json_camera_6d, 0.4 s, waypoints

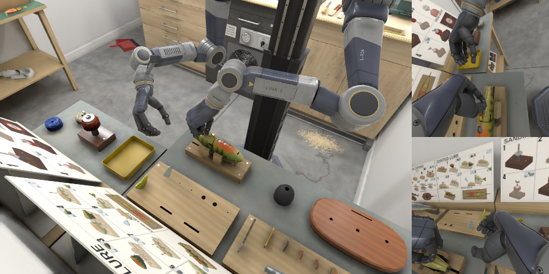R -143 -34 806, 61 76 24, -55 62 -56, 38, tips 15 20 124, 21 73 125, 4 73 125, -13 74 121, -28 76 110. L -7 -16 814, 18 65 73, 98 -16 -11, 0, tips 16 -39 124, 17 -50 124, 6 -43 72, -10 -40 63, -21 -39 57. Base. Camera 1569, 2 -66 -75
{"right": {"position": [-0.143, -0.034, 0.806], "rotation": [0.571, -0.214, -0.793, -0.548, 0.619, -0.562], "gripper": 0.038, "thumb": [0.015, 0.020, 0.124], "index": [0.021, 0.073, 0.125], "middle": [0.004, 0.073, 0.125], "ring": [-0.013, 0.074, 0.121], "little": [-0.028, 0.076, 0.110]}, "left": {"position": [-0.007, -0.016, 0.814], "rotation": [-0.046, -0.740, 0.671, 0.982, -0.156, -0.105], "gripper": 0.000, "thumb": [0.016, -0.039, 0.124], "index": [0.017, -0.050, 0.124], "middle": [0.006, -0.043, 0.072], "ring": [-0.010, -0.040, 0.063], "little": [-0.021, -0.039, 0.057]}, "base": [0.000, 0.000, 0.000]}

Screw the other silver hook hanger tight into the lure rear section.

{"right": {"position": [-0.143, -0.035, 0.806], "rotation": [0.571, -0.214, -0.793, -0.548, 0.620, -0.562], "gripper": 0.038, "thumb": [0.015, 0.020, 0.124], "index": [0.021, 0.073, 0.125], "middle": [0.004, 0.073, 0.125], "ring": [-0.012, 0.073, 0.121], "little": [-0.028, 0.076, 0.110]}, "left": {"position": [-0.007, -0.018, 0.815], "rotation": [0.738, -0.499, 0.454, 0.661, 0.397, -0.637], "gripper": 0.000, "thumb": [0.016, -0.049, 0.121], "index": [0.018, -0.042, 0.121], "middle": [0.007, -0.043, 0.067], "ring": [-0.010, -0.040, 0.059], "little": [-0.021, -0.039, 0.055]}, "base": [0.000, 0.000, 0.000]}
